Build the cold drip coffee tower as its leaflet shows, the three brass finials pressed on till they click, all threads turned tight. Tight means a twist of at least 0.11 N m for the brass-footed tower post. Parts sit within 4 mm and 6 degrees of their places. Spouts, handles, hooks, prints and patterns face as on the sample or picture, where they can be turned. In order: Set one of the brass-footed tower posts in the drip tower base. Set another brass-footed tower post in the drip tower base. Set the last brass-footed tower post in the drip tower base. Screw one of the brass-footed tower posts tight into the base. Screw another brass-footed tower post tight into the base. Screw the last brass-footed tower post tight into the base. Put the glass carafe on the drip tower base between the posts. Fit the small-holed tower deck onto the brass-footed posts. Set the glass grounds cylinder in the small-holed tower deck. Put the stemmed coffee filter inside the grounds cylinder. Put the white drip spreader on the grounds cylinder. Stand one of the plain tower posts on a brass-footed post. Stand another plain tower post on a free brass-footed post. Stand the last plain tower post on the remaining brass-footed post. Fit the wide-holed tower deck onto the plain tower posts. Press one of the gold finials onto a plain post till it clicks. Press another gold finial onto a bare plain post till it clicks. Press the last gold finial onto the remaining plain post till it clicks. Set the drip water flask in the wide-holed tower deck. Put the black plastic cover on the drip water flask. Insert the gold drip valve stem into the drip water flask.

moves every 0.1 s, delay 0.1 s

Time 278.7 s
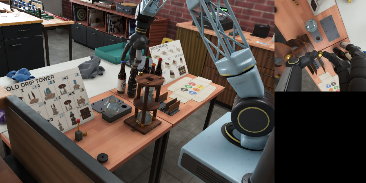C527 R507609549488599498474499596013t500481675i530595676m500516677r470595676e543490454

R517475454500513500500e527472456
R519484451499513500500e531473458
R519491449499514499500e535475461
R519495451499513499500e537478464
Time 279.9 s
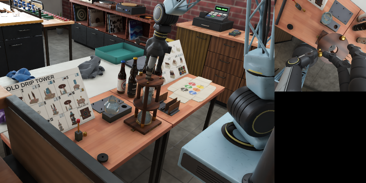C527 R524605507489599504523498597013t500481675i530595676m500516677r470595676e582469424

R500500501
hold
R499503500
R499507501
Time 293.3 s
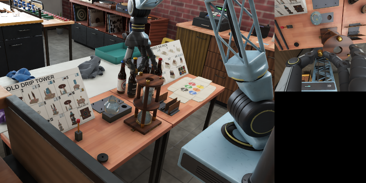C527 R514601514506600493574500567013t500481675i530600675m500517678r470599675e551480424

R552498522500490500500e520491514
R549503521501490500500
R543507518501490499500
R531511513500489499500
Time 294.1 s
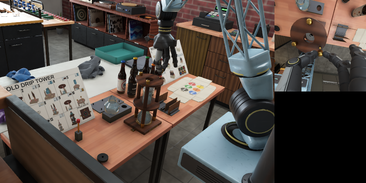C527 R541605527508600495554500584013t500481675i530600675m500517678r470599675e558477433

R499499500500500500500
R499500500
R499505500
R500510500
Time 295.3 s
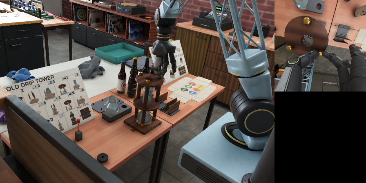C527 R541612527508600495554500584013t500481675i530600675m500517678r470599675e554480435

hold
hold
R500501500t500513495m500479491
Rt500504499m500492498
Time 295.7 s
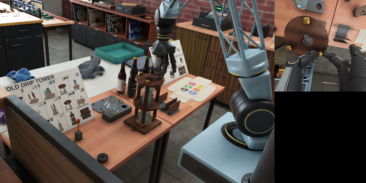C527 R541613527508600495554500584013t500481675i530600675m500517678r470599675e554480435

R500501500t500499500m500500501
R500499500m500501500
R500496500
R500492500t500500499m500500499
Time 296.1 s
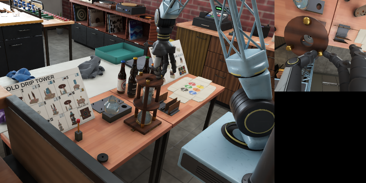C527 R541612527508600495554500584018t500479675i530600675m500520678r470599675e554480435

R501490501t500499500m500501499
R501491502t500498500
R501495502
Rt500499500i500503498r500503498
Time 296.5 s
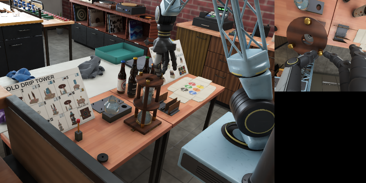C527 R541609527508600495554500584020t500478675i530600675m500520678r470599675e556479434

Ri500513492m500501500r500514491
Rt500499500i500518488r500515490
Rt500501500i500521484m500499500r500521484
R500499500t500504500i500514489m500496500
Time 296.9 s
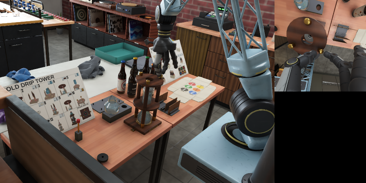C527 R541609527508600495554500584020t500477675i530620661m500520678r470618662e556479434

R500498500
Rm500496500r500504497
Rt500504500m500496500
Rm500496500
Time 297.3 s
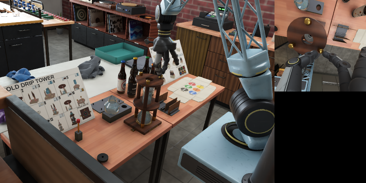C527 R541608527508600495554500584010t500482675i530625657m500515678r470625656e556479434

Rt500504500m500496500
Rt500504500m500496500
R500501500m500496500
Rt500504500m500496500
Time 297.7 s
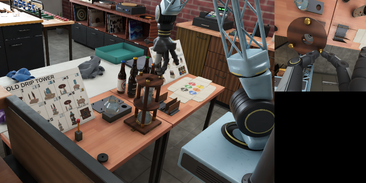C527 R541609527508600495554500584003t500485675i530625657m500512678r470625657e556479434

R500502500m500496500
R500505500t500504500m500496500
R500508499t500504500
R499511499t500502499m500496498r500499501
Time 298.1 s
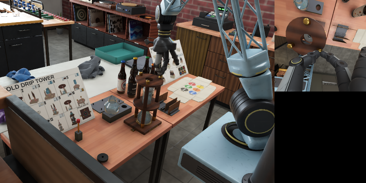C527 R541609528508600496554499584000t500488676i530625657m500509677r470625657e556479435

R499515499t500513494i500497503m500481491r500494505
R499518498t500522488i500493506m500467481r500493506
R499520498t500527485i500491508m500460476r500492506
Ri500492506r500492506
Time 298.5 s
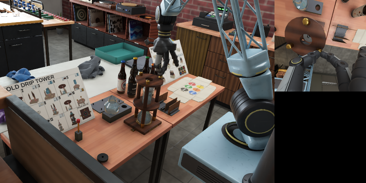C527 R541609528508600496554499584000t500489674i530619662m500509675r470618662e555479435

Rt500523488i500492506m500464480r500492506
Rt500520490i500494504m500469484r500492505
Rt500516492i500499500m500473488r500492505
Rt500513495i500504497m500478492r500492505
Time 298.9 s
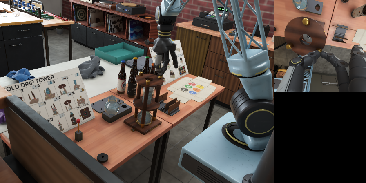C527 R541609528508600496554499584000t500489674i530606672m500509675r470608669e555479435

R498514497t500509497i500508495m500484495r500497502
R498510497t500507498i500510493m500488497r500502499
R498507497i500508494m500487496r500505497
R498505496t500508497i500505496m500486496r500505497
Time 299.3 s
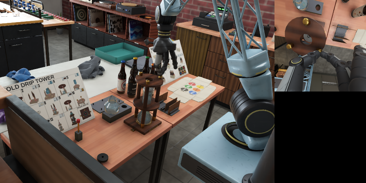C527 R541609528508600496554499584000t500489675i530614666m500509676r470607670e556479435

R498505496t500509497i500502499m500485495
Rt500510496i500499501m500484494
R499506497i500499501m500483493
Rt500511495i500500499m500482492
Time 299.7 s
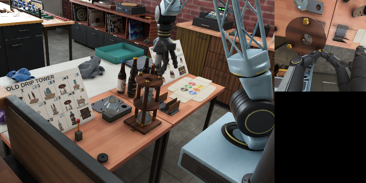C527 R541609527508600496554499584000t500489675i530615665m500508676r470610668e556479434

Ri500501499m500481492r500499500
Rt500512494m500479491r500499501
Ri500502498r500498501
R498505498t500513494m500477490
R498504498t500514493m500476489r500498501
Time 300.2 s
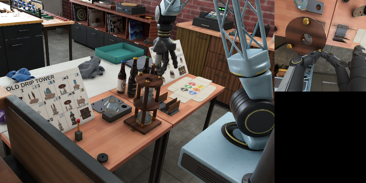C527 R541609527508600496554499584000t500490675i530611668m500508676r470608669e556478434

R499503498i500504497m500476488r500498501
Ri500504497m500477489
R500501500t500510496i500505496m500482492
R500501500t500506497i500505496m500488495r500501499
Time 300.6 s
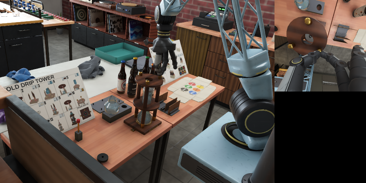C527 R540609526508600495554500584000t500490675i530610669m500507677r470606670e556478434

Rt500503499i500507495m500494498r500504498
Rt500502499i500508494m500495498r500507496
Rt500503499i500508494m500494498r500507496
R500503501t500504498i500505496m500492497e495502499
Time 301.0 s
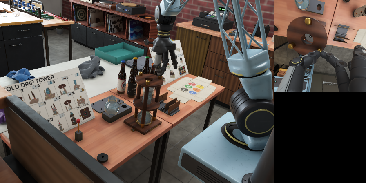C527 R541609526508600495554500584000t500489675i530614666m500508677r470612667e556478434

R500504501t500505498m500491496
R500506501t500506498m500490496
R500508500t500503499m500494498
R501511500i500502498r500501499
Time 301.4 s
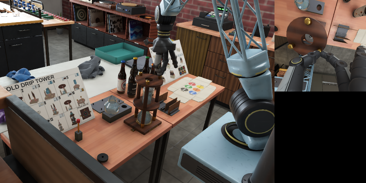C527 R541609527508600495554500584000t500490674i530617664m500508677r470615665e555479434

R500514499i500503498
R500517499r500502498
R499519499
Ri500502498
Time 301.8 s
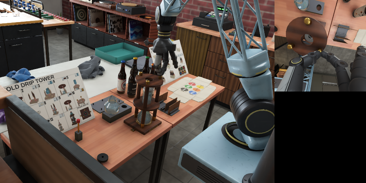C527 R541610527507600496554500584000t500491673i530619662m500510677r470616664e555479435

R500519499
Rt500501501i500499500
Ri500497502
hold
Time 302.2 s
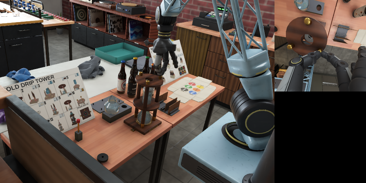C527 R541610527507600496554500584000t500491673i530618662m500510677r470616663e555479435

R500515500
R501510500
R501505500
R501500500t500501501m500493498r500501500
R500495500t500493502i500502498m500503500r500502498
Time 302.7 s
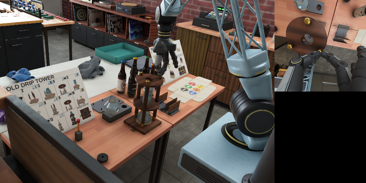C527 R541610527507600495554500584000t500490674i530617663m500509677r470617663e556479434

R500490500t500478502i500506496m500520501r500505496
R500485500t500475501i500508494m500531501r500507494
R500484500t500473501m500528501
R500490500t500482500m500517500
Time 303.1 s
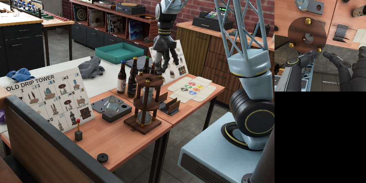C527 R541605527508600495554500584037t500470676i530624658m500530678r470623659e559477433

hold
hold
hold
R497494500500499500500
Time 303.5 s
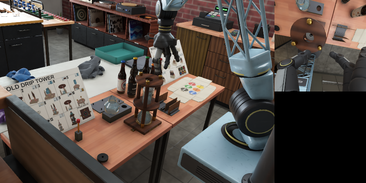C527 R541603527508600495554500584062t500457676i530625657m500541678r470624657e559477432

R492489501
R481491501501497501500
R469498502501496501500
R456503503501496501500e475511501
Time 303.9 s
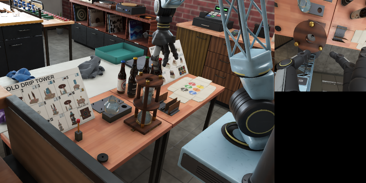C527 R536600527507600496551500586062t500456676i530625657m500542678r470625657e558477432

R448507504500496501500e468515503
R445512504500495502500e467517505
R446518504501495502500
R448523504501496502500
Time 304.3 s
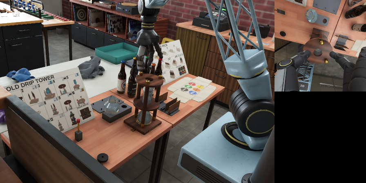C527 R512605528506600497545500589062t500456676i530625657m500542678r470625657e544484433

R449527504501496502500
R452531504501496502500
R456536503501496502500
R463542503501496503500
